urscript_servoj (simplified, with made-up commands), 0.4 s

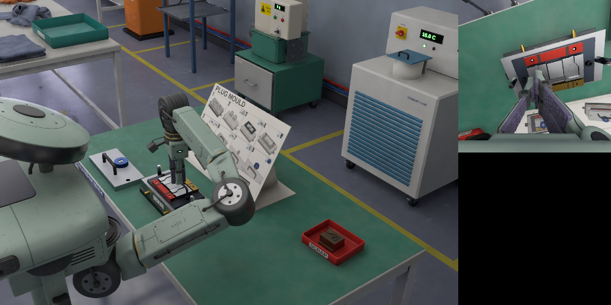R joints 24 108 -65 107 -65 107 -74, 575 231 124, 1 0 -100, 26 97 0, 0. Torso joints 506. Base. Camera -31 -950 984, 48 72 -50, 83 -56 0
servoj([0.4219, 1.8893, -1.1369, 1.8692, -1.1287, 1.8664, -1.2966])
rq_move(255)
set_torso([0.506])
set_base([0.000, 0.000, 0.0000])

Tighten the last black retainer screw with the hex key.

servoj([0.4315, 1.9007, -1.1481, 1.9343, -1.0981, 1.8204, -1.4992])
set_base([0.000, 0.000, 0.0001])
